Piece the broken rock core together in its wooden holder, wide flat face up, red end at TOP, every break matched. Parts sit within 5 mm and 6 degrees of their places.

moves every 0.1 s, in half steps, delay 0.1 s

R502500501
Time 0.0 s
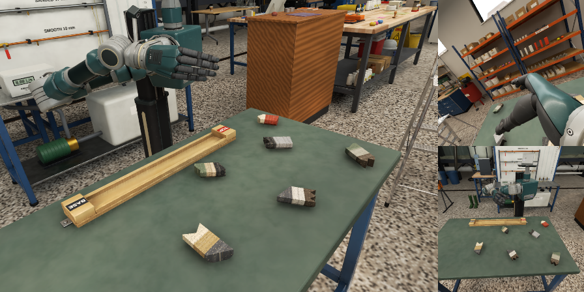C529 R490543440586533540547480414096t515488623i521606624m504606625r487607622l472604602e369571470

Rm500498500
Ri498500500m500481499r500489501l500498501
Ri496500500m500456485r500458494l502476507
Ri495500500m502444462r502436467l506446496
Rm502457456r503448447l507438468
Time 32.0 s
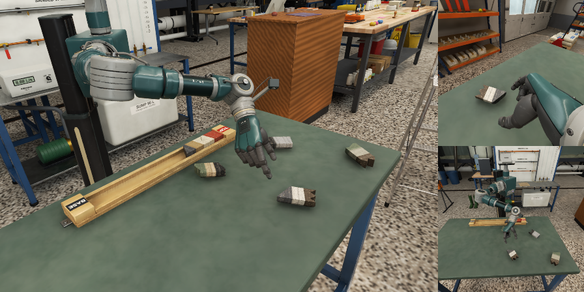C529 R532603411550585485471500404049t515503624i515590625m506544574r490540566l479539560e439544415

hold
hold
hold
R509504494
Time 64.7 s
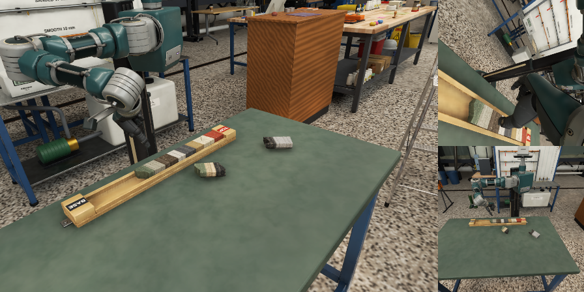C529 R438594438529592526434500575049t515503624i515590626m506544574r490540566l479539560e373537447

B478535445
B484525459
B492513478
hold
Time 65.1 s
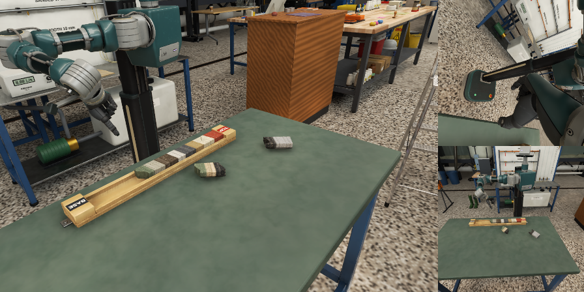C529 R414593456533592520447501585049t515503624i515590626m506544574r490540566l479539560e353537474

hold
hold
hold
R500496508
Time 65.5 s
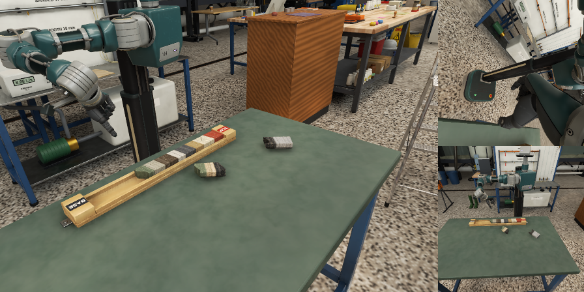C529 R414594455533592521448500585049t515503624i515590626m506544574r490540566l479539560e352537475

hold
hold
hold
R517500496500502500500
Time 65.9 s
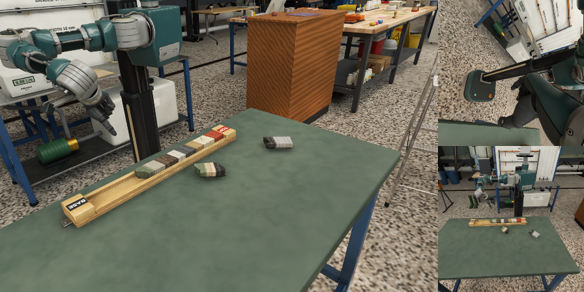C529 R414594456533592520448500585049t515503624i515590626m506544574r490540566l479539560e352537476

R535498492501506498500
R555498482501510498500
R572498476501514496500
R590498472503516495500
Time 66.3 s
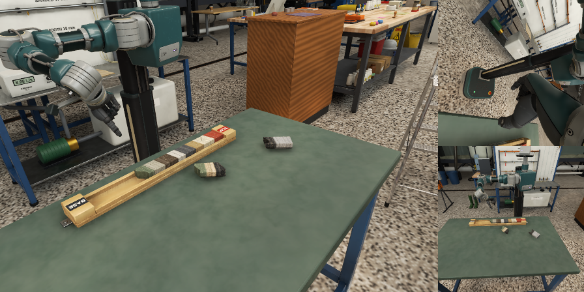C529 R420594454535592520451500587049t515503624i515590626m506544574r490540566l479539560e355537472

R599498468502518493500
R603498467502518493500
R605498466501520494500
R605498466501520494500
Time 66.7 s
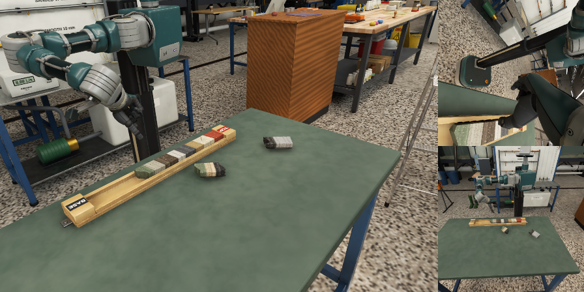C529 R443593446541589517464499593049t515503624i515590626m506544574r490540566l479539560e371538458

R603498467501520494500
R601498467500518492500
R602500469500518492500
R604504469500520492500
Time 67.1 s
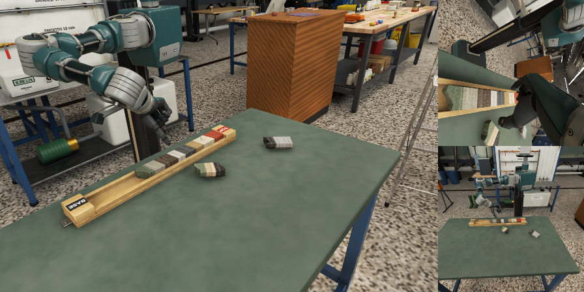C529 R462593439546588512475500597049t515503624i515590626m506544574r490540566l479539560e383538452

R602512469500520492500
R592520472501518494500e573502480
R578524475499516494500e568502483
R559520481499512494500e553500489
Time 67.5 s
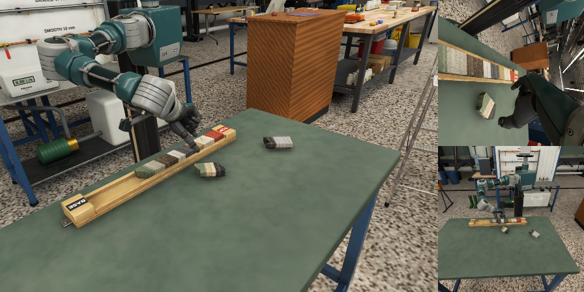C529 R484595432552585507489499599049t515503624i515590626m506544574r490540566l479539560e399539447

R540516488499508496500e538508495
R521506495
hold
hold
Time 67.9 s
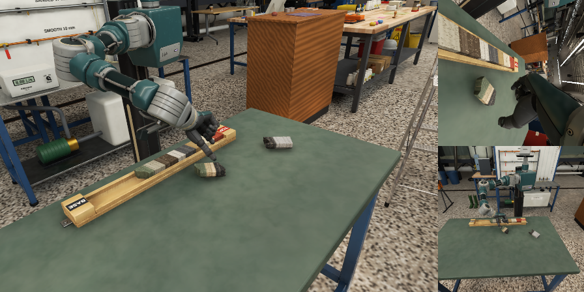C529 R494599428554584503495499600049t515503624i515590626m506544574r490540566l479539560e407540446

hold
R499500502
hold
hold
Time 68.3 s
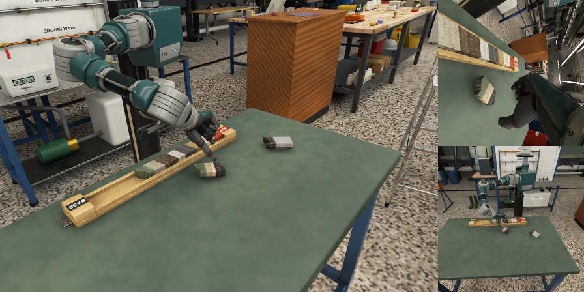C529 R494599428554584503495500600049t515503624i515590626m506544574r490540566l479539560e407540446

hold
hold
hold
R497496505
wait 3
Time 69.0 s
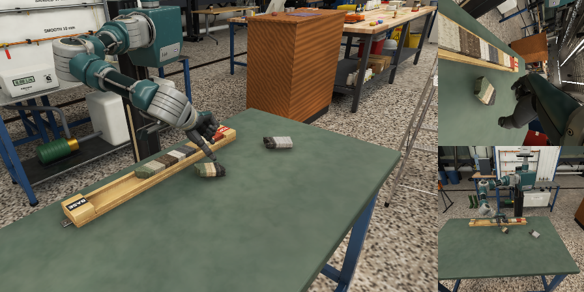C529 R494599428554584503495500600049t515503624i515590626m506544574r490540566l479539560e406540446

R496514507
R490530511
R485544514
R485546516500502498500
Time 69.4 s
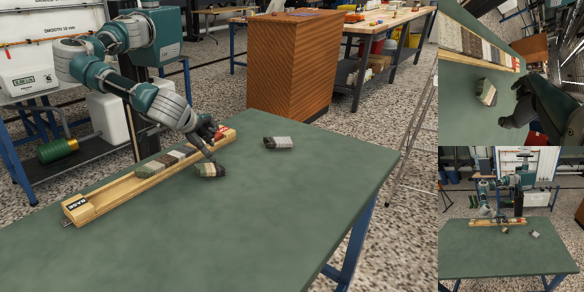C529 R492603429554584503495500600049t515503624i515590626m506544574r490540566l479539560e405541446

R487546513
R490538511
R495532505
R499526504
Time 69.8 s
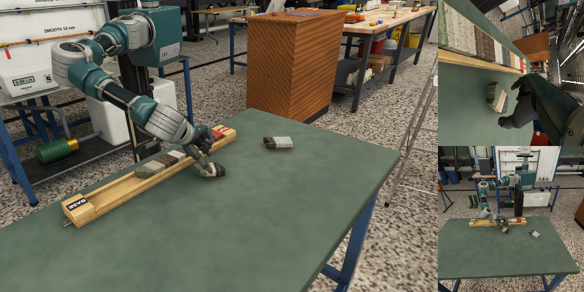C529 R490611431555584503496500600049t515503624i515590626m506544574r490540566l479539560e404543446

R499520502
R499512504
R499506504
hold
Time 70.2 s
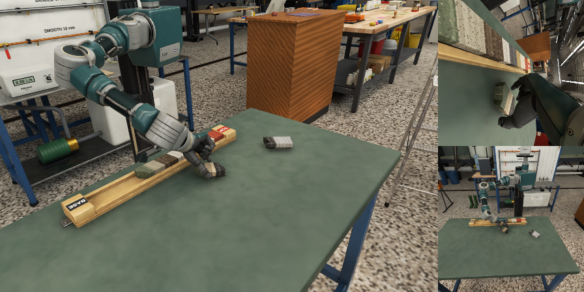C529 R490616431555584503496500600049t515503624i515590626m506544574r490540566l479539560e405545446

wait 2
Rt500505500i500496500
Rt500511500i500491500
Rt500512500i500490500
Rt500511500i500490500
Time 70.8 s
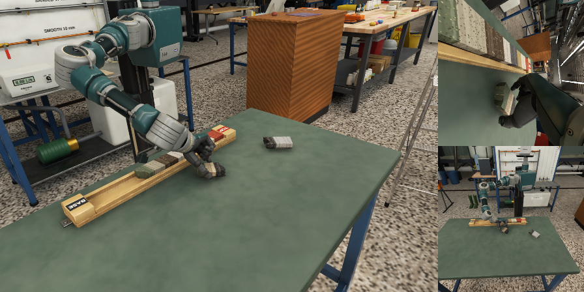C529 R490617431555584503496500600043t515507624i515586626m506544574r490540566l479539560e405545446

Rt500501500i501499500
Rt500505499i501495499m500500498r500500499l500500499
Rt500509499i501491499m500500497r500500497l501500497
Rt501515498i501485498m500500497
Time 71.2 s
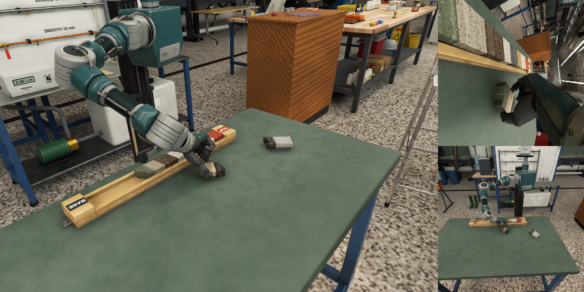C529 R490617431555584503496500600031t515515624i516578625m506544573r490540566l478539559e405545446

Ri501487498m500500497r500500497
Rt501515498i501485498m500500497r500500497l501500497
R499490502m500500497
R500476502t501515498m500500497r500500497
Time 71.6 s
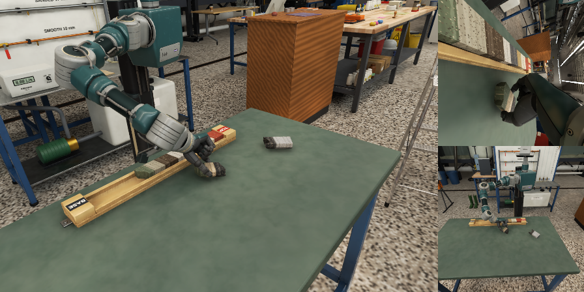C529 R490616431555584503496500600029t515516624i515576626m506544569r491540561l479539555e405545446

R500456502498500500500m500500497r500500497l500500498e496482499
R499436502498502500500
R490428502500510500500m500500497r499501498l500501498
R480436501500522500500
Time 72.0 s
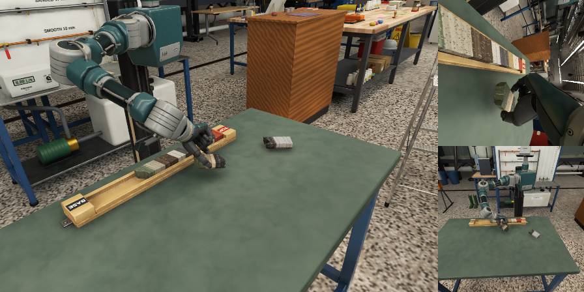C529 R490607431554584501497500600029t516517624i515576626m506544566r491540559l479539553e403542446

R472456496500532500500
R470476495500536500500t500515497m500501498r500501499l500501499
R468490497500538500500
R468496497500538500500
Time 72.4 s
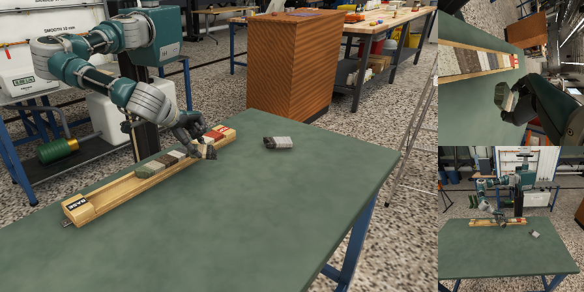C529 R485599429553584489520500598029t516517624i515576626m506545563r490541557l479540552e391539449

R468498497500538498500r500501499l500501499
R468498497500538498500
R468498497500538500500
R470498497500538500500t500515498r499501499
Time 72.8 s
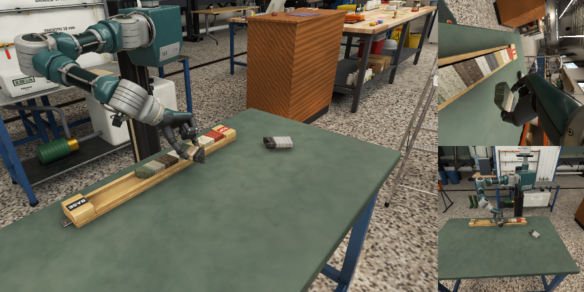C529 R478599428548584475546500589029t515517624i515576626m506545563r490542556l478542551e379538454

R470498497500538500500e455498525
R470496495498538500500e457500525
R470496495498538500500e459496526
R470496497500538500500e463494525
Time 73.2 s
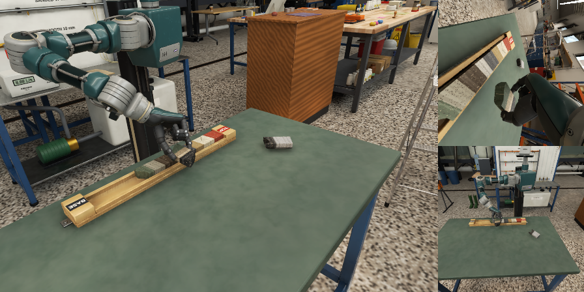C529 R471599425538584461571500570029t515517624i515576626m506545563r489542556l478542551e367537461

R470498497500538500500
R470498497500538500500
R470498497500538500500
R472496496498538500500t499514498i501486498r500501500
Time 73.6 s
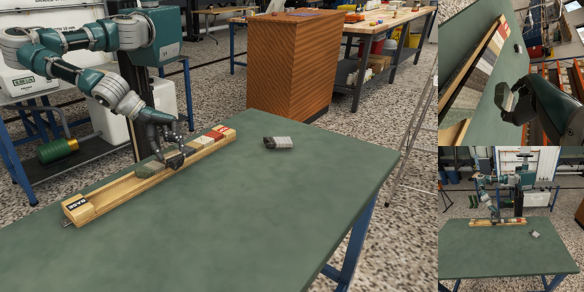C529 R465600424527584454586500551029t515517624i515576626m506545563r489542556l478542551e362535465

R472496496498538500500
R472496496500538500500
R472498496500538500500
R472498494500540500500t501513498i502487498
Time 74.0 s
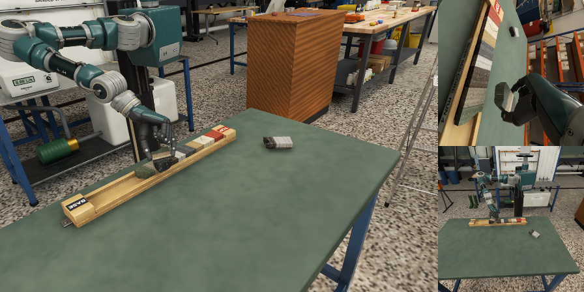C529 R458599422514584448597501526029t514517624i515577626m506545563r490543556l478542551e359530469

R474498494500540498500
R474500494500540498500
R472502494498538500500
R471502493498538500500t501514498i501486497
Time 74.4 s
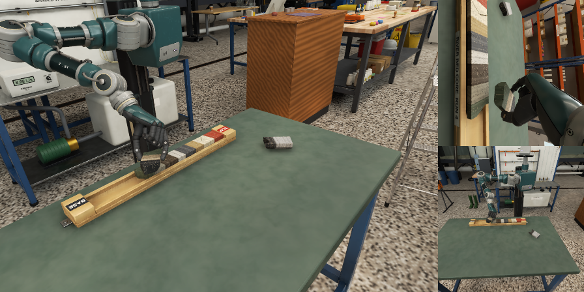C529 R452600420499584446600500498029t515517624i516577626m506545563r490543556l478542551e356531471

R473504492500538500500t501515498i501485497e497520503
R473504492500540500500e498522500
R473506492500540500500
R471506493498538500500
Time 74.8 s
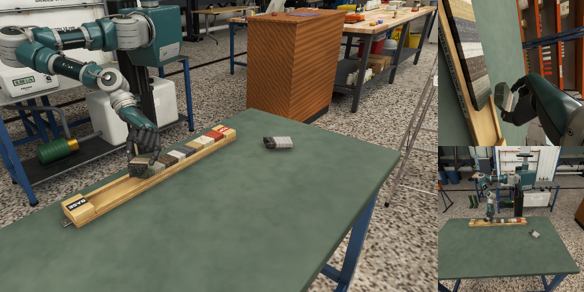C529 R446601418484584448595500470029t515517625i516576626m506545563r490543556l478542551e355535472

R471506493498538500500
R473504492500538500500
R476504494500536500500
R478504493500532500500
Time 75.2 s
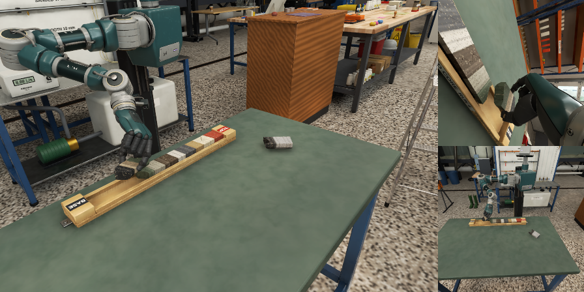C529 R439603416471584455584500445029t515517625i516576626m506545563r490543556l478542551e356537471

R483504496500524502500
R487502497500518502500
R492500500498512500500
hold
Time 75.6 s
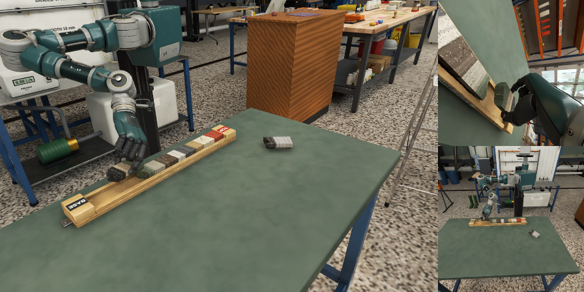C529 R435604415463584460573500431029t515517625i516576626m506545563r490543556l478542551e358537469

hold
hold
hold
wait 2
R500514502500502502500
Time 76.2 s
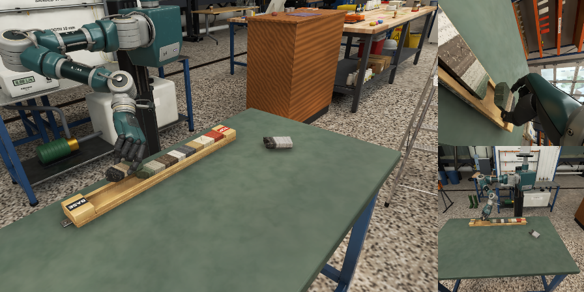C529 R435604415463584460573500431029t515517625i516576626m506545563r490543556l478542551e358537469

R503530503
R505538503499502502500
R505532505498502500500
R506524509t502515497i500486497
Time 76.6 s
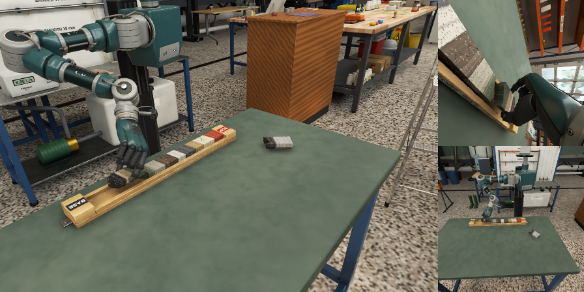C529 R436610415461583461572501430029t515517625i516576626m506545563r490543556l478542551e361537466

R507516511
R506508509
R506504509
R504502507
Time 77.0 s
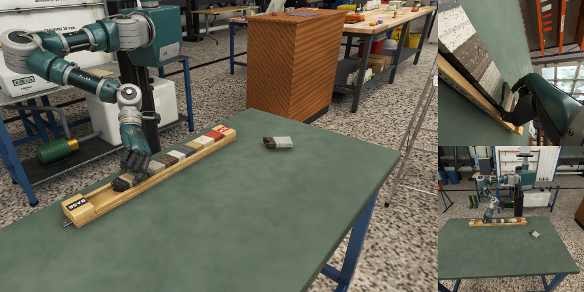C529 R437613416461583461571500430029t516517624i515576625m506545563r490543556l478542551e363537464

R501502504
R500502502
hold
hold
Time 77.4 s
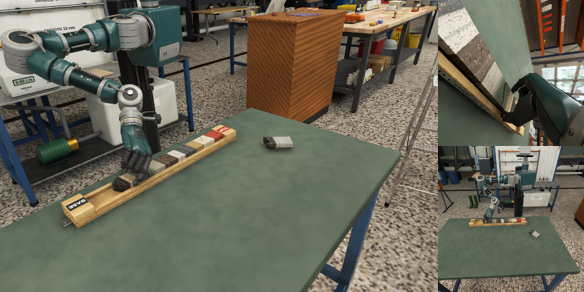C529 R437614417461583461571500430029t516516624i515576625m506545563r490543556l478542551e364537464

Rt500512499i501490499
R500498502t500504500i500497500
Rt500499500i500501500
Rt500499500i500501500
Rt500498500i500502500
Rt500498500i500502500
Rt500495500i500506500m500499502r500499501l500499501
Rt500490500i500511500m500499505r500500503l500500503
Ri500510500m500498507r500499504l500499503
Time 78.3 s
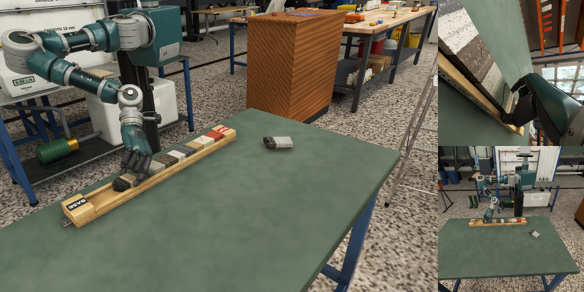C529 R437614417461583461571500430035t515512624i514580625m506545563r490543556l478541551e364537464

R500492502m500499507r500497505l501497504e495504505
R500478502i501503500m500500506r500498506l501498505e490504509
R500460502l500500503e485506514
R503438503m500501503r500501503l500501503
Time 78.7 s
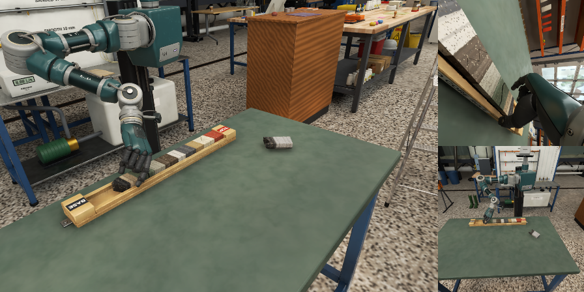C529 R437612417461583461571500430048t515503624i515590625m506543571r490540562l478539556e363538465

R511428510500494500500r500500502l501500502
R532440521498480500500m500500501l501500501
R552460528499468502500l501500501
R563482532499462502500
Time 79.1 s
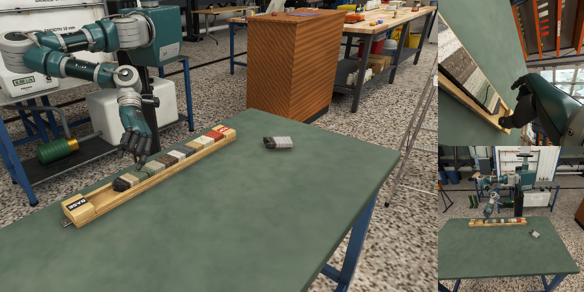C529 R440599418464583458575500434049t515503624i515590625m506544574r490540566l479539559e360538467

R566494533498462500500
R566498535498462500500
R564498534498460500500
R564500534498460500500
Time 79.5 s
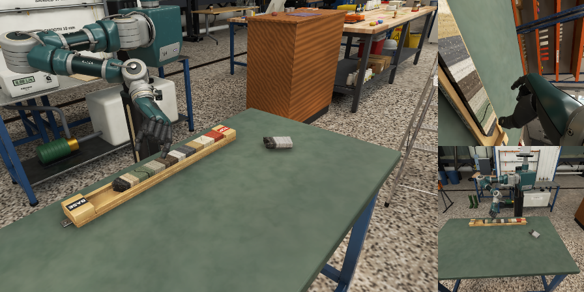C529 R454597425475582448590500457049t515503624i515590625m506544574r490540566l479539560e363538464

R562500534498462500500
R564498534498462500500
R563498532498460499500
R563498532498460499500
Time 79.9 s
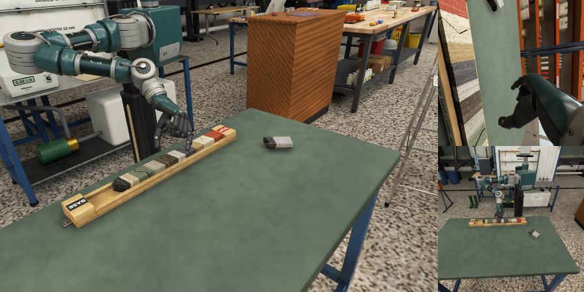C529 R470597432492581442599501488049t515503624i515590625m506544574r490540566l479539560e370537459

R561498532498462499500
R561498532498462499500
R561498532498460500500
R561498532498460500500
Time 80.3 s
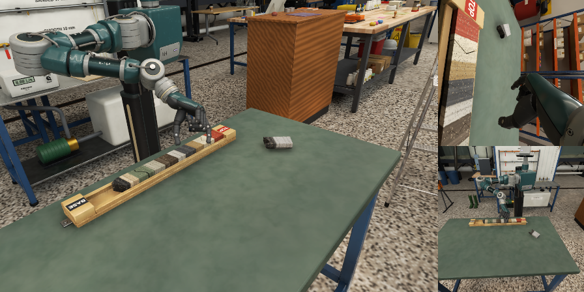C529 R482597437508580440599500513049t515503624i515590625m506544574r490540566l479539560e375538456

R563498532498462499500
R563498532497462497500
R563498532498460499500
R561498532500460498500
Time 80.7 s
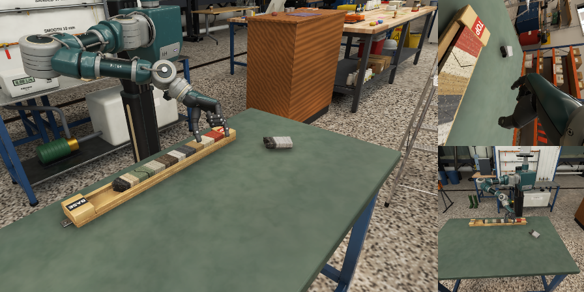C529 R496596443524579443592500540049t515503624i515590625m506544574r490540566l479539560e384539452

R561498530500462498500e551498481
R561498530498462499500e555494482
R563498530498460499500e560496483
R563500532498460499500e560500485
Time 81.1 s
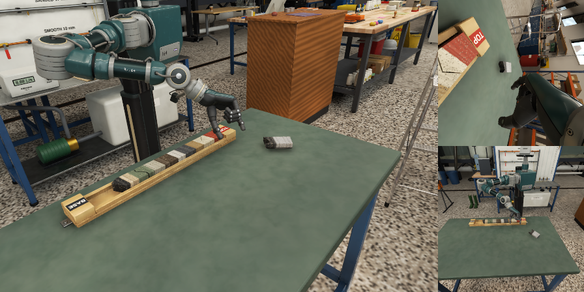C529 R512596450542578453575500567049t515503624i515590625m506544574r490540566l479539560e398538447

R563498530499460496500e565502488
R563498530499462496500
R563498530497462497500
R563500532498460499500
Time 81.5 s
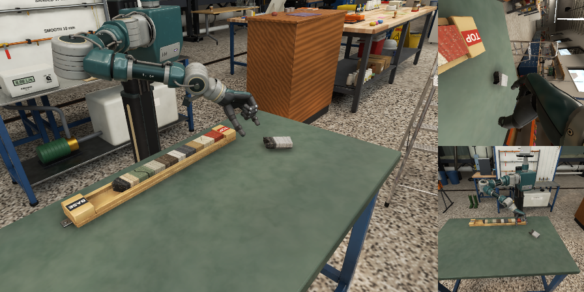C529 R524596455553577464556500583049t515503624i515590625m506544574r490540566l479539560e408539445

R563502532500460498500
R563502532500460498500
R561502530499462496500
R558504527499464496500
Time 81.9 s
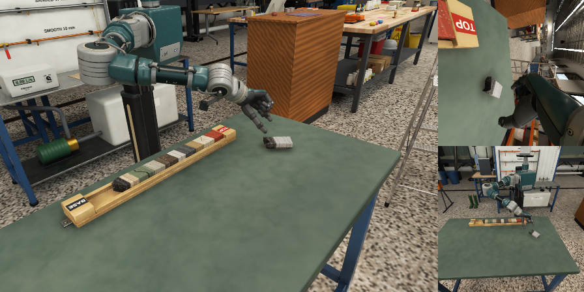C529 R538596461562576480531500595049t515503624i515590625m506544574r490540566l479539560e423544445

R549504525500468498500e574520515
R538502520500476498500e555510513
R526500514500484498500
hold
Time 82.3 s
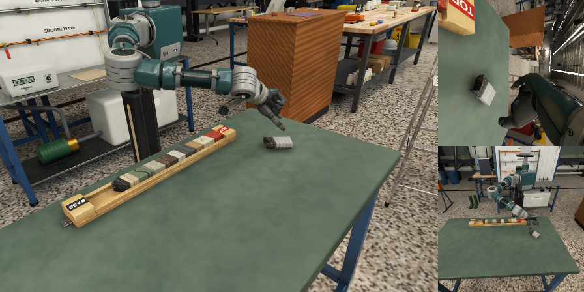C529 R549597467566575495508500600049t515503624i515590625m506544574r490540566l479539560e438548448

hold
hold
hold
hold
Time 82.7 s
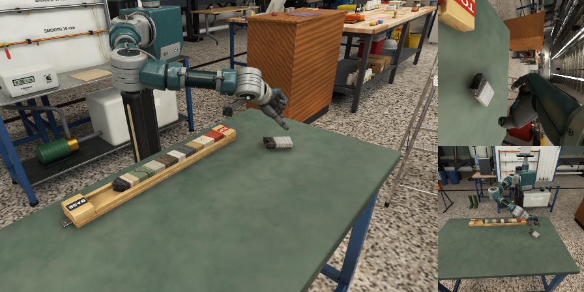C529 R550597467567574497505500600049t515503624i515590625m506544574r490540566l479539560e440548449

R498516507
R494532510
R491548513500498500500
R489552513
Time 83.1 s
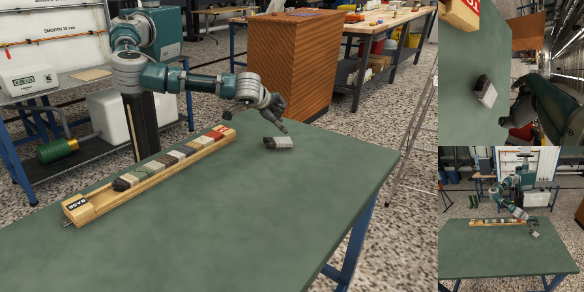C529 R550602468567574497505500600049t515503624i515590625m506544574r490540566l479539560e440550449

R490550511
R494544508
R495536505e507516504
R497528505e509512504
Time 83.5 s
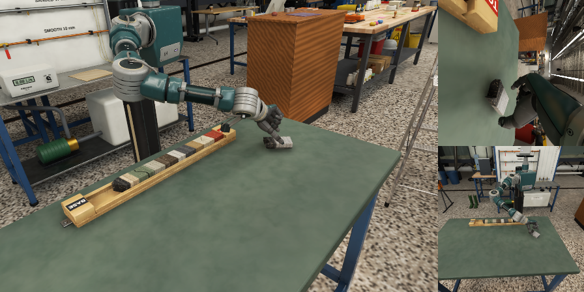C529 R548612470567574497504500600049t515503624i515590625m506544574r490540566l479539560e439555450

R499520502e505508503
R499514502
R499506502
hold
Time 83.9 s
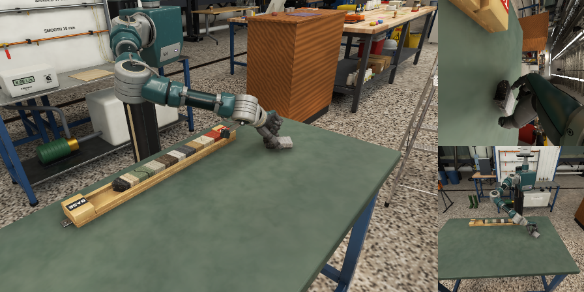C529 R548617470567574497504500600049t515503624i515590625m506544574r490540566l479539560e440557450

hold
Rt500502500i500497500
Rt500508500i500491500
Rt500512500i500488500
Rt500511500i500488500
Rt500510500i500495500
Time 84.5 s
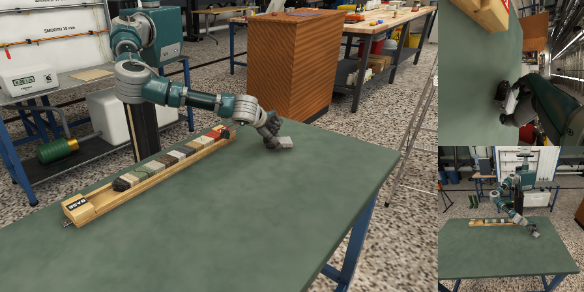C529 R548617470567574497504500600036t515512625i515581625m506544574r490540566l479539560e440557450

Rt500502500
Rt500499500i500498500
Rt500504499i500491499m500500498r500500499l500500499
Rt501510498i501486498m500500497r500500497l500500497
Rt501513498i501486497m500500497
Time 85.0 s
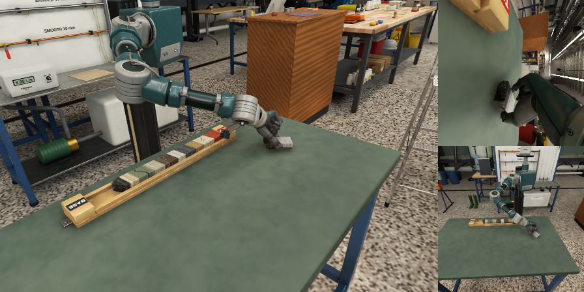C529 R548617470567574497504500600030t515515624i515576625m506544573r490540565l479540559e440557450

R499496502t501516498i502485497m500500497r500500497
R499484502m500500497r500500497l501501498
R499466502m500500497l501501498
R499442502t500515498m500500497r500500497l501501498
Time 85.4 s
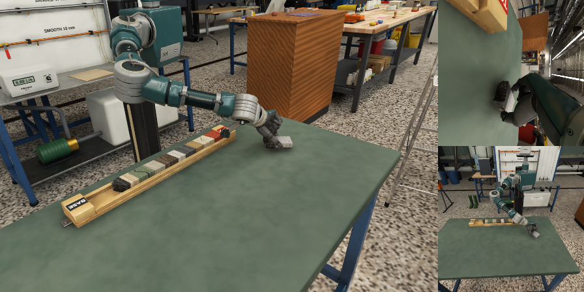C529 R548615470567574497504500600029t516515624i516575625m506544569r490540562l479540556e440557450

R493428498498502500500m500500497r500501497l500500498
R472430486498514500500e459458483
R450446473500528500500m500500497r500501497l500500498e431458480
R436468464500536500500
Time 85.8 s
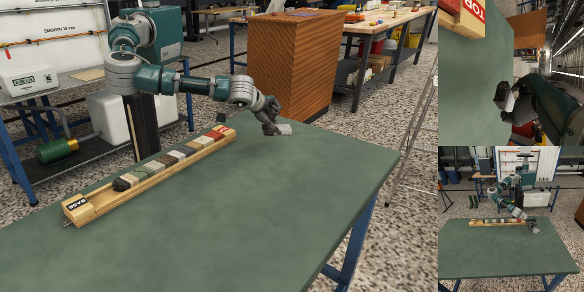C529 R545602467566575492511501599029t516515624i516575625m506544566r490541559l479540554e435550448

R431488463500540500500
R433496463500540500500m500501498r500501499l500501498
R433498463500538500500
R433496463500538500500
